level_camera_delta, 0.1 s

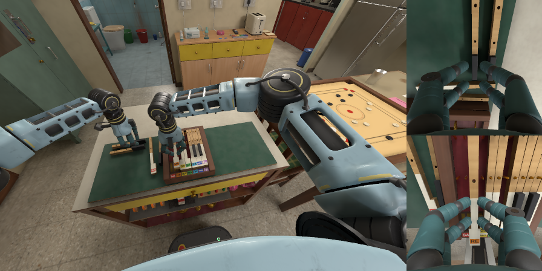R -117 475 311, 0 100 0, 98 0 21, 7, tips 18 -12 130, 19 12 130, -19 12 130, -19 -11 130. L -318 492 365, 0 100 0, -24 0 97, 16, tips 19 16 132, 19 -16 131, -19 -16 131, -19 17 131. Base. Camera 1375, 0 78 63, 100 0 0

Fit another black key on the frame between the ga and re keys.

R500500500500500500493t500507497i500488495m500488495r500511495 L500505500500500500499t500500500i500500500m500500500r500500500
